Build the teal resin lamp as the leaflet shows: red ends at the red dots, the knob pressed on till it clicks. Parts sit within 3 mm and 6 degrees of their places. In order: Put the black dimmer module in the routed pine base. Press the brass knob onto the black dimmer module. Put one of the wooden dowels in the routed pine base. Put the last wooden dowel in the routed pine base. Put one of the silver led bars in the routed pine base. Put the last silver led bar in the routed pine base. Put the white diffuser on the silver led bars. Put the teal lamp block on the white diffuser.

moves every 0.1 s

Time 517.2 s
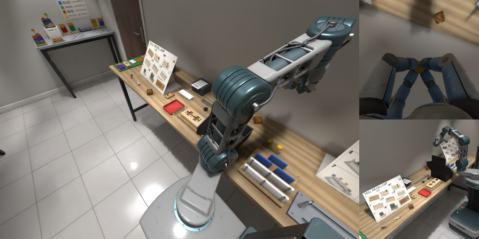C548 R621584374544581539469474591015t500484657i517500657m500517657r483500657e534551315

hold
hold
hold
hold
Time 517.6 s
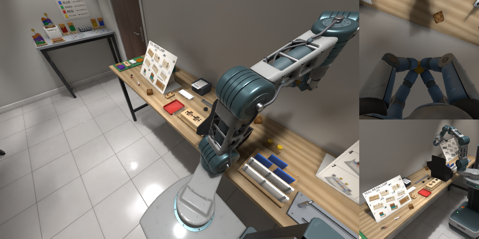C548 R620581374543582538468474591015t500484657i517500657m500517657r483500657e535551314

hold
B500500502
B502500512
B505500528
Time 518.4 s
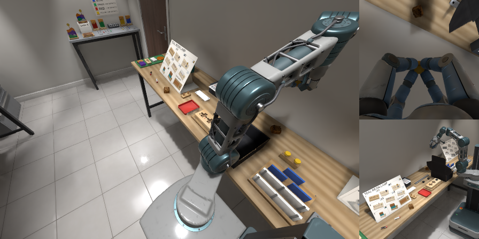C548 R620581375542582538468474591015t500484657i517500657m500517657r483500657e535551315

R499500500 B512501570
B512501569
R500499500 B511501564
B510501555
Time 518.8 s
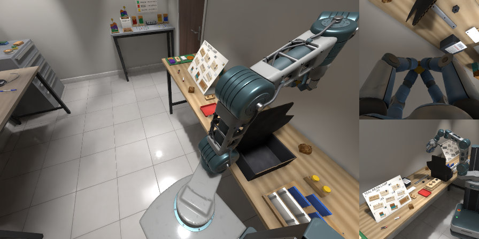C548 R620581375542582538468474591015t500483657i517500657m500517657r483500657e534551315

B508500543
B506500529
R501500498 B503500515
R502500498 B503500501
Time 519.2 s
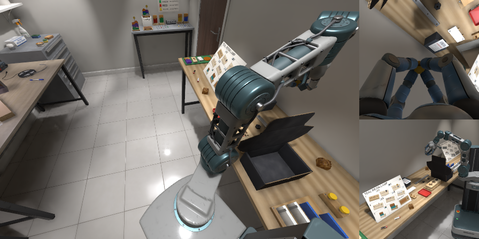C548 R620581375542582538468474591015t500483657i517500657m500517657r483500657e535551315

B508500490
B517500482
B525500474
R499500501 B533499466
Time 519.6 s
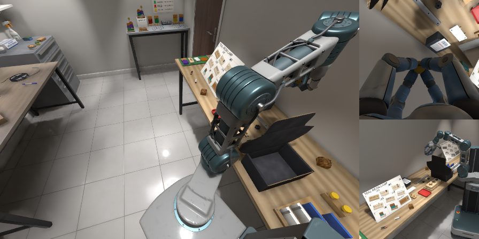C548 R621581375542582538468474591015t500483657i517500657m500517657r483500657e536551315

B540499459
R500500500500501500500 B547498454
B553498448
B558497442
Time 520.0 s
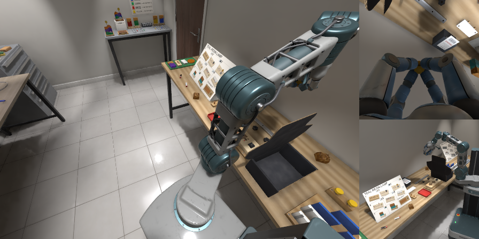C548 R621581374543582538469474591015t500483657i517500657m500517657r483500657e536551315

B562496439
B565496436
R500500500 B567496436
B568496434
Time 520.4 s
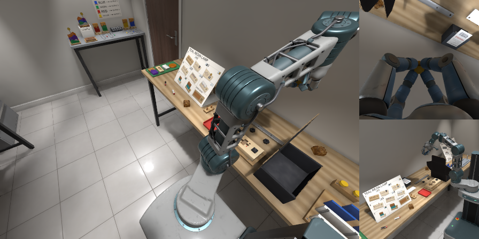C548 R621581374543582538469474591015t500483657i517500657m500517657r483500657e536551315

B569496433
B568496434
B565496436
R501500500 B562496440
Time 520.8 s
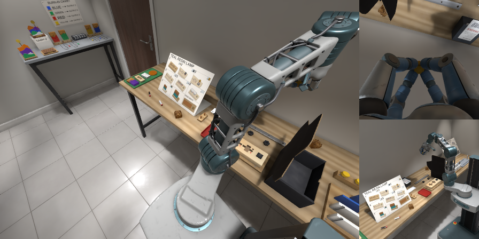C548 R621581374543582538469474591015t500483657i517500657m500517657r483500657e536551314

B558497444
B553497449
B547497454
B541498461
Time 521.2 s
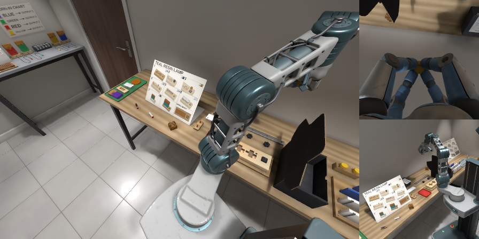C548 R621581374543582538469474591015t500483657i517500657m500517657r483500657e536551314

R500500500t500523487m499462471 B534498470
B526499477
B517499485
R500500499 B509499492
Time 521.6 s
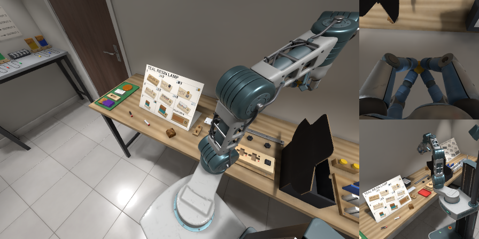C548 R621581374543582538469474591015t500483657i517500657m500517657r483500657e536551315

hold
hold
hold
R499494497 B500500500
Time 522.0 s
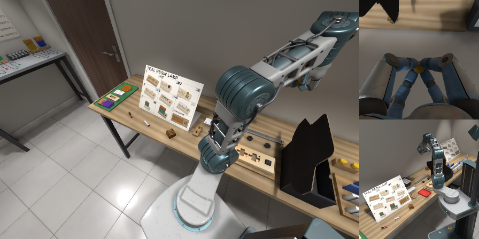C548 R620581374543582538469474591015t500483657i517500657m500517657r483500657e535551315

R498491493500500499500
R496502485501500496500
R493517478501500494500
R490532471500500494500
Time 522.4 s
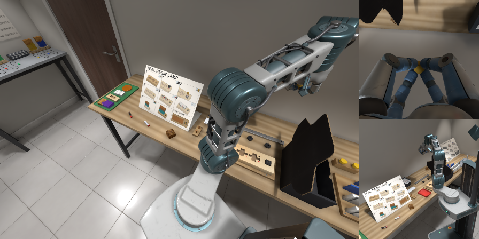C548 R619583369547579539468474591015t500483657i517500657m500517657r483500657e528551312

R490543465500501494500
R491550462498501498500
R490553463494500502500
R492555465491500508500
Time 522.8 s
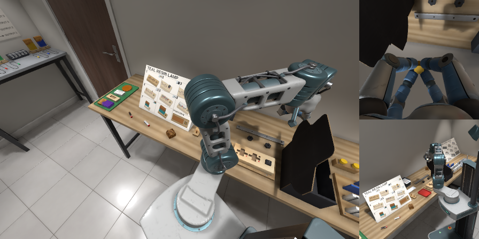C548 R615604353550579537467478592015t500483657i517500657m500517657r483500657e514554311

R493554467489500512500
R494553469486500516500
R495551471485499519500
R495551474485499521500
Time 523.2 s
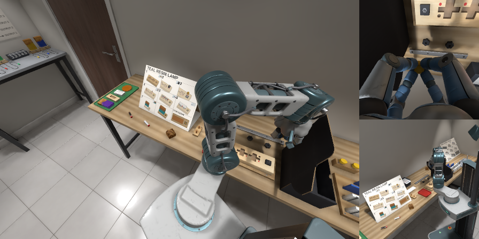C548 R613624341534591523469487594015t500483657i517500657m500517657r483500657e523552312

R496551475485500521500
R497548478487500519500
R497544482489499515500
R498534487493500509500
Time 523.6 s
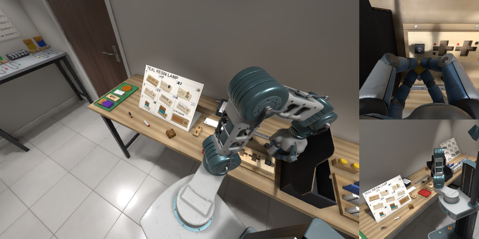C548 R610648329503600503470498595015t500483657i517500657m500517657r483500657e544551314

R498524493497500504500
R498512497
hold
hold
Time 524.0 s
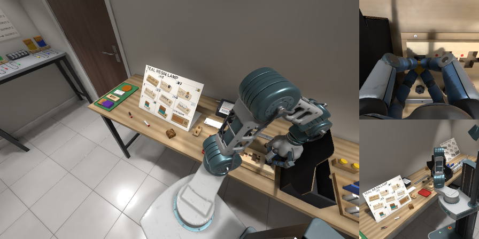C548 R609655327500600500470500595015t500483657i517500657m500517657r483500657e549552315

hold
hold
R500502501500500499500t500522487i464500472m499462471r537500472
R499504501501500499500
